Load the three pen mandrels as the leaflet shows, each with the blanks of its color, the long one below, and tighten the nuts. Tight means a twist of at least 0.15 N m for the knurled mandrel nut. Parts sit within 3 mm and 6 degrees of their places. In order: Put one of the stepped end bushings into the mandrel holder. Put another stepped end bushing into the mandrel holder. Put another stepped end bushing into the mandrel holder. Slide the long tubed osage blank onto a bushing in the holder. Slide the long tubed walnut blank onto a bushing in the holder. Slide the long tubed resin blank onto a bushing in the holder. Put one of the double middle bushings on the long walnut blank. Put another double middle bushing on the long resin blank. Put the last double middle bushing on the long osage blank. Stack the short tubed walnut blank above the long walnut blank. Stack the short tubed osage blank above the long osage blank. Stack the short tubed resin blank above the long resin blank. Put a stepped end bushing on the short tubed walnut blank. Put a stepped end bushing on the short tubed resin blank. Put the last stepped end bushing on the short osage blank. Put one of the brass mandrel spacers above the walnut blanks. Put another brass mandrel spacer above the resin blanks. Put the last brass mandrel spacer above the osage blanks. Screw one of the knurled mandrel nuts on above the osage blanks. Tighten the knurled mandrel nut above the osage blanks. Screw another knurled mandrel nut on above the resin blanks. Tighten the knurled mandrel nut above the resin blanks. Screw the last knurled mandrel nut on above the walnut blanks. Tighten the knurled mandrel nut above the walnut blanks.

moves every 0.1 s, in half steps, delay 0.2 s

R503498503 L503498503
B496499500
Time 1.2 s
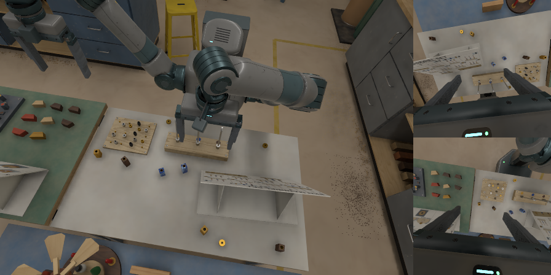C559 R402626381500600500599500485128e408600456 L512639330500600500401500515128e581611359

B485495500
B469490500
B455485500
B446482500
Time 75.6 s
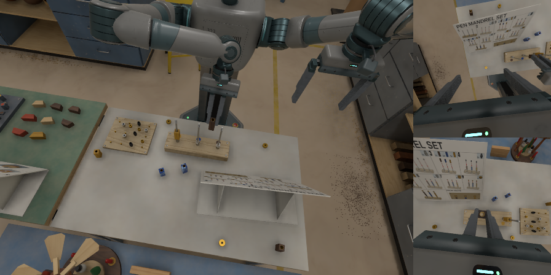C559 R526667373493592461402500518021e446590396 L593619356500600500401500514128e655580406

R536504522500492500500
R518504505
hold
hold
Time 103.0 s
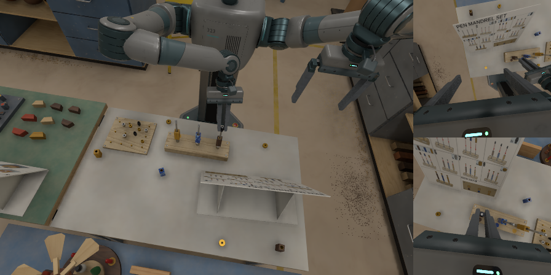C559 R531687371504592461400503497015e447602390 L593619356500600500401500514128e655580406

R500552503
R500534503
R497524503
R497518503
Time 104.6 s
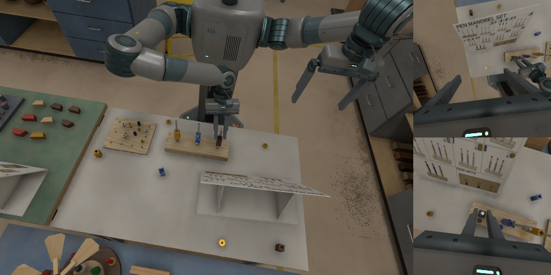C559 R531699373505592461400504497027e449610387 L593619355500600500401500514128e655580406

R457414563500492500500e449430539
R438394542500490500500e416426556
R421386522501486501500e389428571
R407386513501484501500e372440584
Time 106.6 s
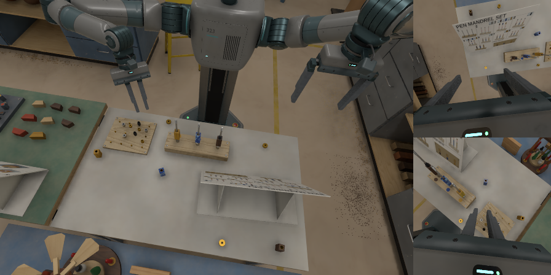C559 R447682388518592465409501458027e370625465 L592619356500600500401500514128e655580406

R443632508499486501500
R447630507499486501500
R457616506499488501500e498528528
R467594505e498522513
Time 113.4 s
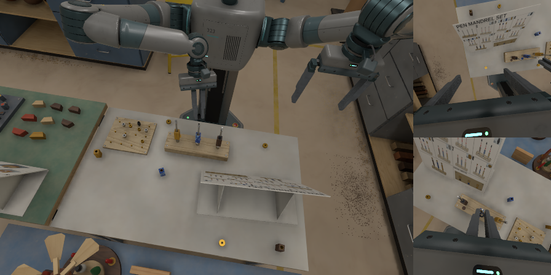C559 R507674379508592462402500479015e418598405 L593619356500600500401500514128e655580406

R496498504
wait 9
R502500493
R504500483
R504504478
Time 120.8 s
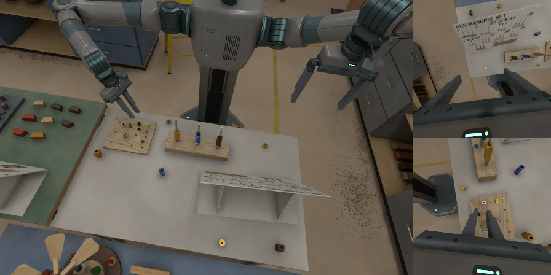C559 R435710403536592484458500409026e366639486 L592619356500600500401500514128e655579406

hold
R501502501
hold
hold
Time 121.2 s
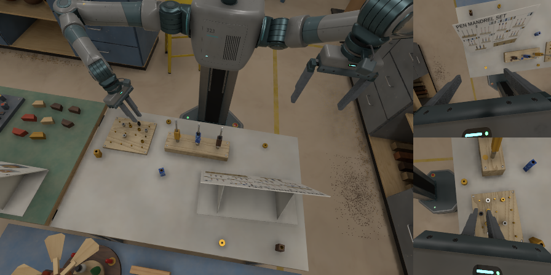C559 R435716404536592485460500408026e366640486 L592619356500600500401500514128e655580406

hold
hold
hold
hold
R504498502
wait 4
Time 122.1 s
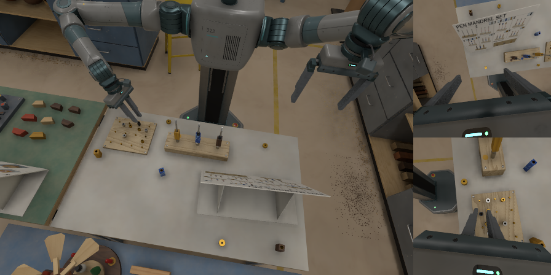C559 R436716404536592485460500408026e366640485 L592619356500600500401500514128e655580406

R501512501500508500500
R501526501500514500500
R503542503500516500500
R503548503499512501500
R501546501
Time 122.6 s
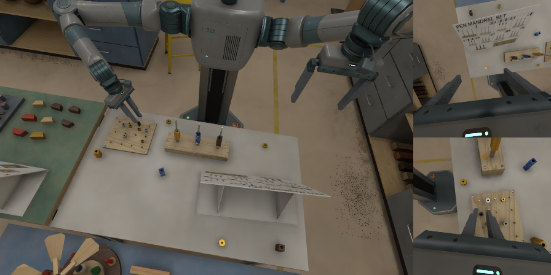C559 R436718404535592483456500410026e366640485 L592619356500600500401500514128e655580406

R501536501
R501522501500502500500
hold
hold
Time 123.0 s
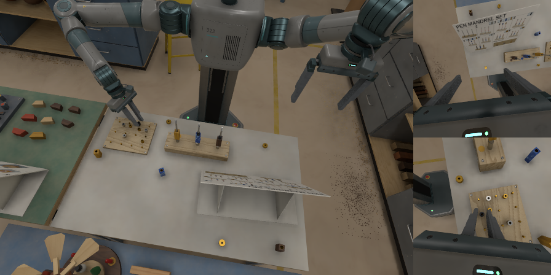C559 R436726404534592482453500412026e366642484 L592619356500600500401500514128e655580406

hold
hold
R501498501500500500475
hold
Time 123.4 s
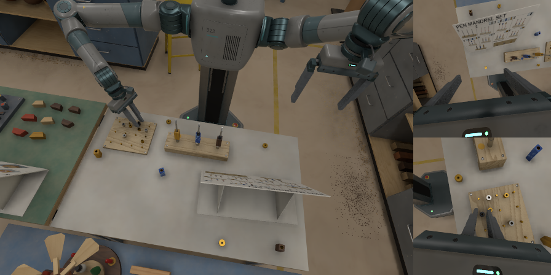C559 R436726404534592482452500412023e366642484 L592619356500600500401500514128e655580406

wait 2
R501486501
R501468501500502500500
R504440496500510500500
R515410490500522500500
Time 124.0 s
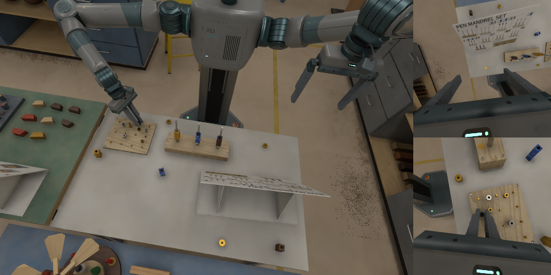C559 R436725404534592482452500412014e366642485 L592619356500600500401500514128e655580406

R533392474500534500500
R554388458500540500500
R574396442500544500500e507466400 Le496500496
R588406433500544500500
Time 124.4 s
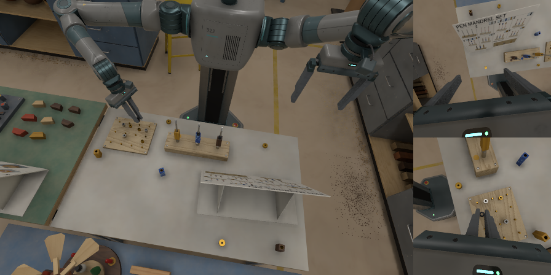C559 R439710401531592477440500420014e366639483 L592619356500600500401500514128e655580406

R595412426500544500500
R598416427499542501500
R599416428497540500500
R602416431497538500500e562434344
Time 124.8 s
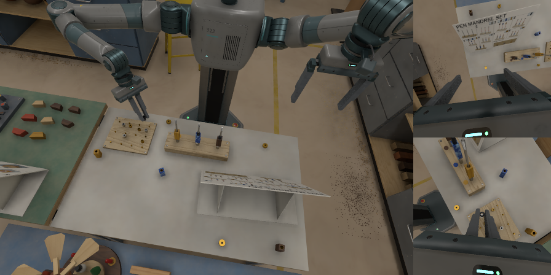C559 R453696389524592470422500437014e370632461 L592619355500600500401500514128e655580406

R603416444499540499500e573426353
R603418459500542500500
R594426489500546500500
R584436522500546500500
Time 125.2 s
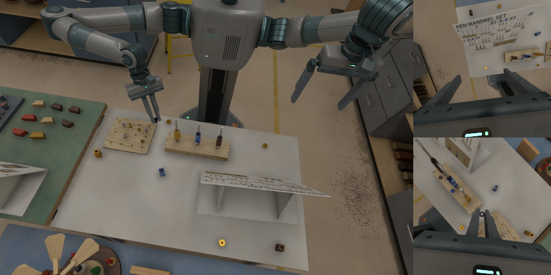C559 R469683379517592465411500455014e380621437 L592619356500600500401500514128e655580406

R567454537499538499500
R551472527499528499500
R532486512
R518496503500508500500
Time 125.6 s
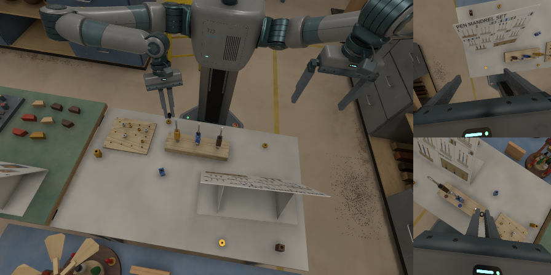C559 R481675382510592462403500474014e392611424 L593619356500600500401500514128e655580406

R507498499
R503498500500502500500
R500498503
hold
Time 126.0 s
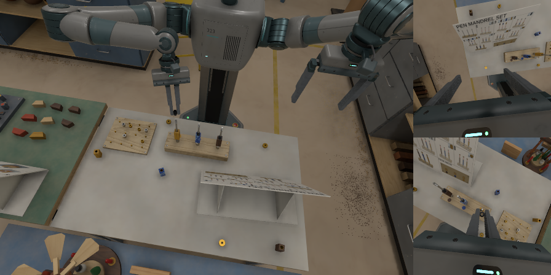C559 R484674382508592462402500479014e395610421 L593619355500600500401500514128e655580406

hold
hold
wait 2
R499498501
R497498503
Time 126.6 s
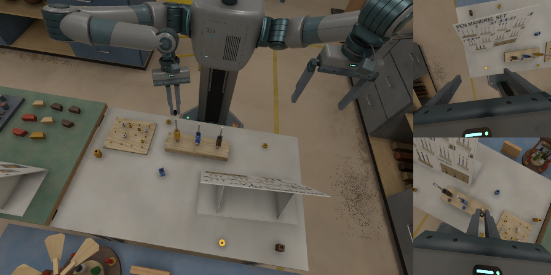C559 R484674382508592462402500480014e395610421 L593619356500600500401500514128e655580406

hold
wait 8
R502500493
R504500483
R506504476e506502489
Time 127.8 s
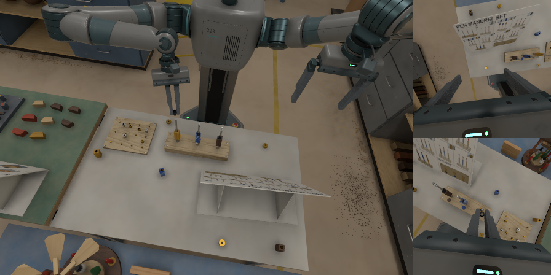C559 R483674382508592462402500480014e395610421 L593619356500600500401500514128e655580406

R504506478
R504508486
R502508493
R501508499
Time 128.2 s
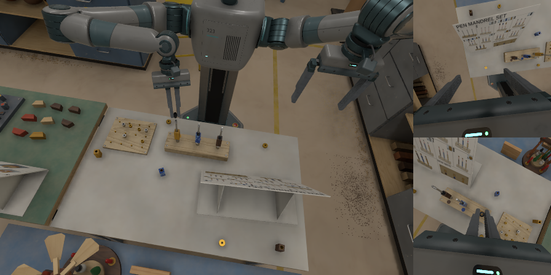C559 R484675379508592462402500480014e396610420 L593619355500600500401500514128e655580406

R500508503
R500510503
R500516503
R500530503
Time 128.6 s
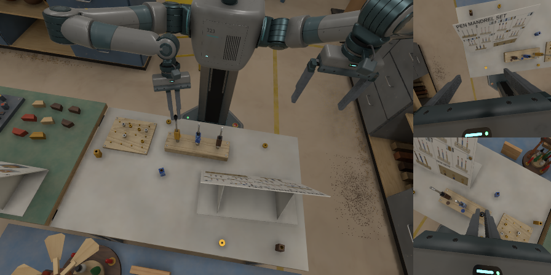C559 R484677378508592462402500480014e396611419 L593619356500600500401500514128e655580406

R500548503
R500570503
R500586503e501554483
R500582503
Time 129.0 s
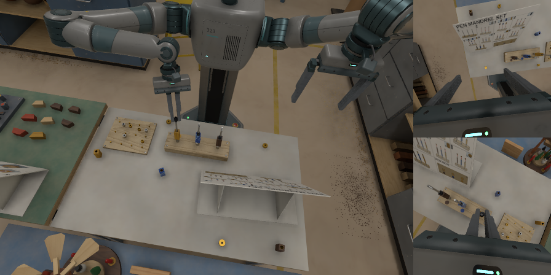C559 R484682378508592462402500480014e396616417 L593619356500600500401500514128e655580406

R500572503
R500552503
R500536503
R500524503
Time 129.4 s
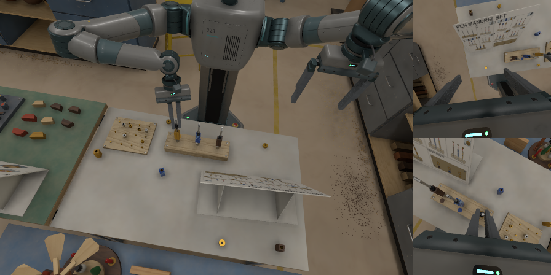C559 R484695378508592462402500480014e396623415 L593619356500600500401500514128e655580406

R500520503
hold
hold
hold
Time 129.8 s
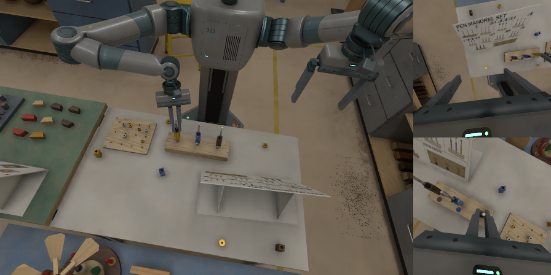C559 R484699378508592462402500480014e396626415 L593619356500600500401500514128e655580406

R500500503
hold
hold
R500500503500500500514
R500500503500500500512
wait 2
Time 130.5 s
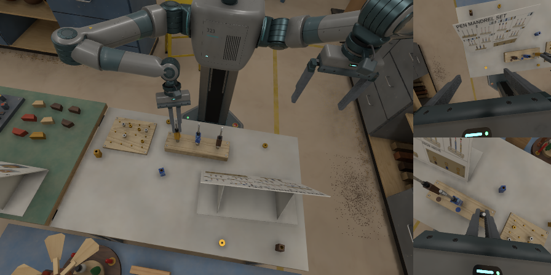C559 R484700378508592462402500480027e396627415 L593619356500600500401500514128e655580406

R498494513
R494488532
R485476540
R474464531
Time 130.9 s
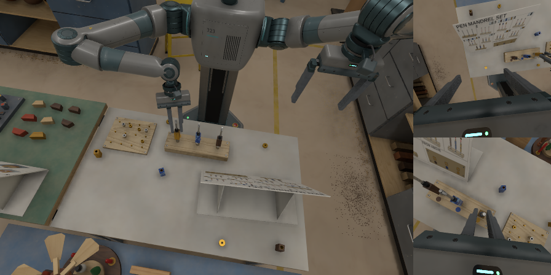C559 R484699380508592462402500480026e395626415 L593619355500600500401500514128e655580406

R463446503e466466546
R455430470e467460550
R449412457e467452556
R444394461e467450562
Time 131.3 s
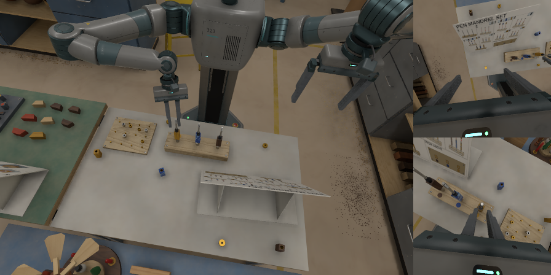C559 R479693382508592462402500479027e391622421 L593619356500600500401500514128e655580406

R442370468e466442570
R444372497
R445376519
R449378539
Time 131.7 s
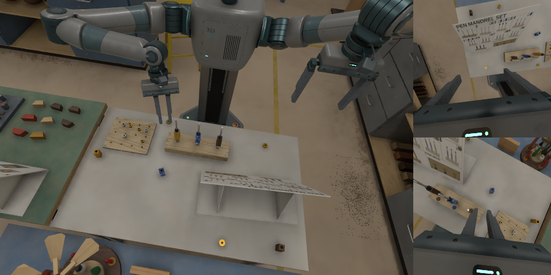C559 R470676377508592462402500479026e386614432 L593619355500600500401500514128e655580406

R458388558
R467404575
R478428578e482470561
R489452572
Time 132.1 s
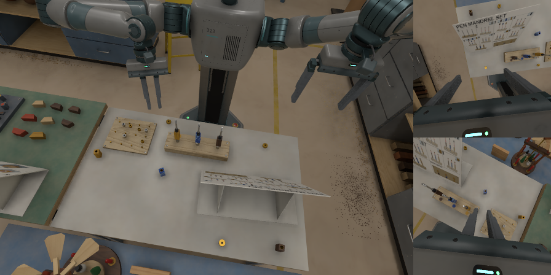C559 R463657384508592461402500480026e381608444 L593619356500600500401500514128e655580406

R497472554
R499486533
hold
hold
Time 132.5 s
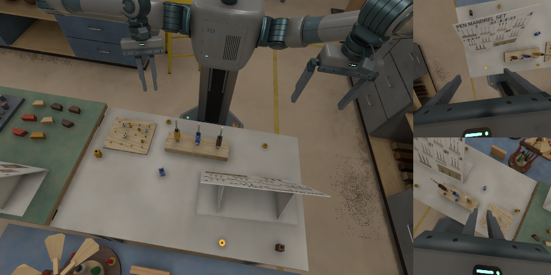C559 R462651393508592461402500480026e379605450 L593619356500600500401500514128e655580406

hold
hold
hold
hold
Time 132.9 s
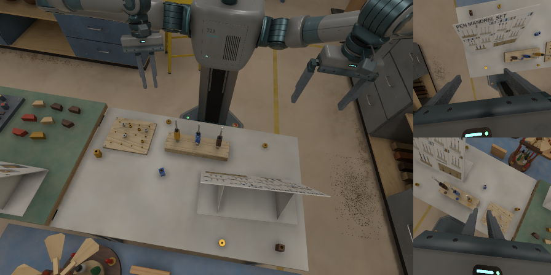C559 R461651394508592462402500480026e379605451 L593619356500600500401500514128e655580406

hold
R503498503
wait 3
B501500500
B508504500
B520511500
R502500496 B533518500
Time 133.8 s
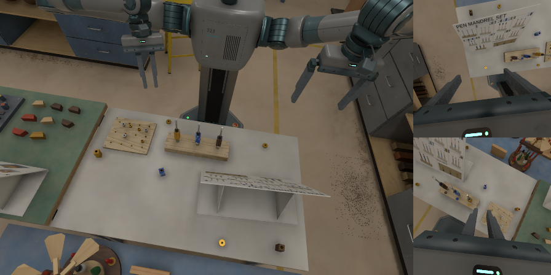C559 R462651394508592461402500480026e379604449 L593619355500600500401500514128e655580405

B542522500
B545523500
B541521500
B531516500
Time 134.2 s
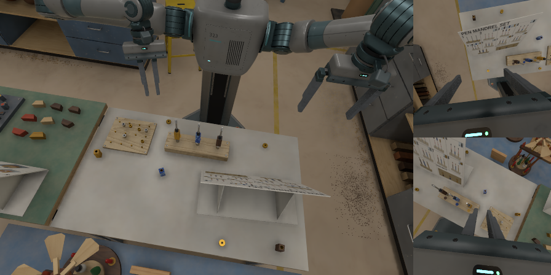C559 R468651376508592462402500480026e385605433 L599620337500600500401500514128e661580388

B516508500
hold
hold
hold
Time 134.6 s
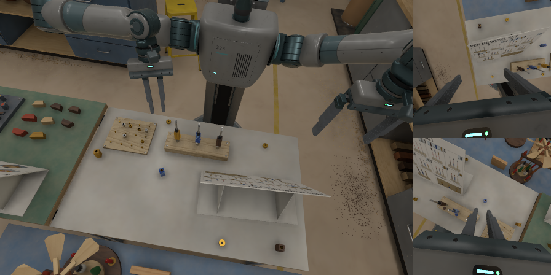C559 R471651367507592462402499480026e388604424 L602620328500600501401500514128e665580380

hold
hold
hold
hold
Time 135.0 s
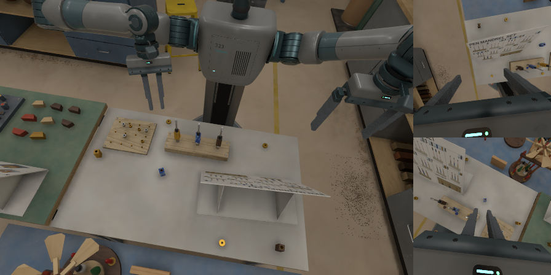C559 R470651368508592462402500480026e388605424 L601619329500600500401500514128e664580380

hold
hold
hold
hold
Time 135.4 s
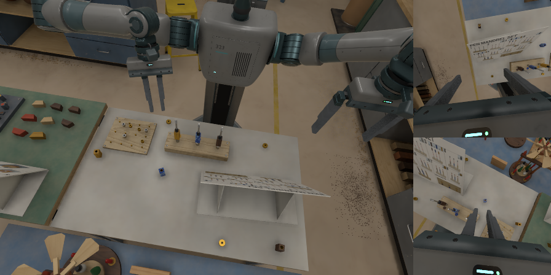C559 R471651368508592462402500480026e388604424 L602619330500600500401500514128e664580380

hold
hold
L500504497500480500460
L498512489500458500460
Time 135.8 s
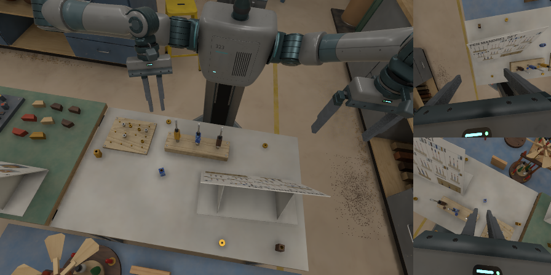C559 R471651368508592462402500480026e388604424 L602619329500600500401500514128e664580380

L496522477500430500460
L492528470500410500460e483490493
L491532465500396500465e479486494
L492532464500392500500e478484496
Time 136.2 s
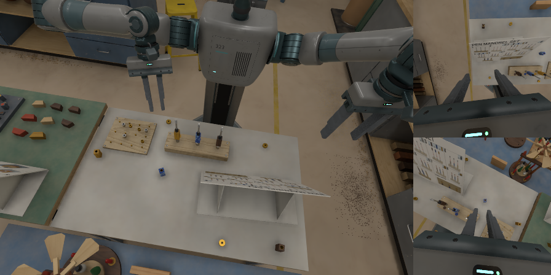C559 R471651368508592462402500480026e388604424 L601622326500600501401500484048e663579379

L492534464497390500500e478486493
L492534464497390500500e476488491
L492534464497388500500e475486490
L494534463499388501500e474488489
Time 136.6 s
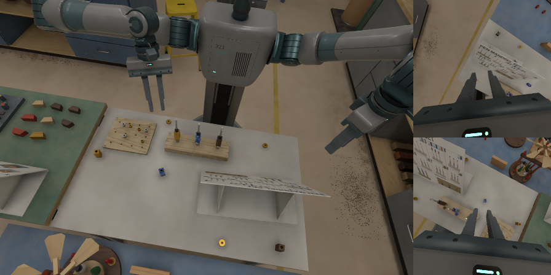C559 R471651368508592462402500480026e388604424 L599628320500600500427500431035e659577379

L494534463499388501500e471486488
L492534464500390500500e470492484
L492534464500390500500e476508476
L492534464500390500500e479516470
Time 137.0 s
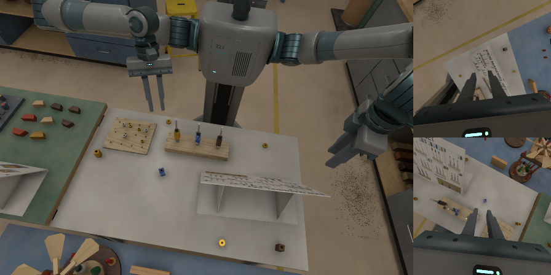C559 R471651368508592462402500480026e388604424 L598633315500600500473500404035e655574377

L494536466497390500500e486526467
L495536467497388500500
L493538468497388500500e486526469
L493538468500388500500e482522471
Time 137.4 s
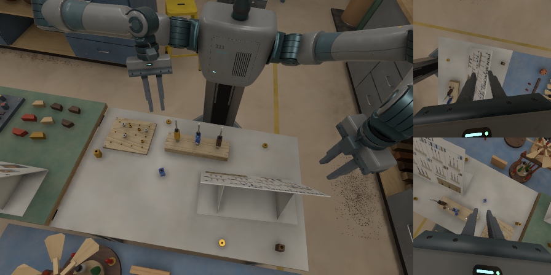C559 R471651368508592462402500480026e388604424 L597639308500600500540500408035e653577373

L492538470500390500500e485532465
L492542467500394500500e484530466
L491556460499412499500
L489574448497434500500
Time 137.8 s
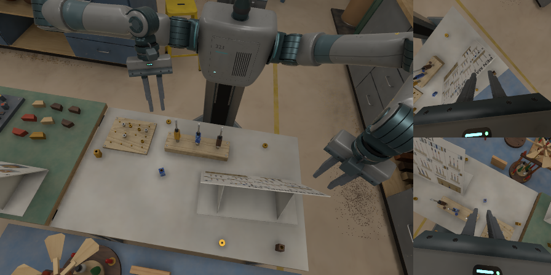C559 R470651368508592462402500480026e388604424 L596646303500600501585500448035e651581368

L487594437499462501500
L486612433499482501500
L486624430
L486628433e463586437
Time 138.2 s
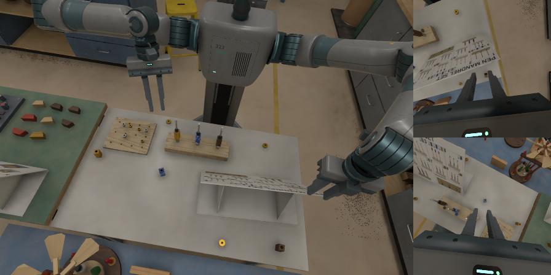C559 R470651368508592462402500480026e388604424 L594657295500600500597500474035e646588361

L486630433e461594438
L485630435
L487632434
L485632435
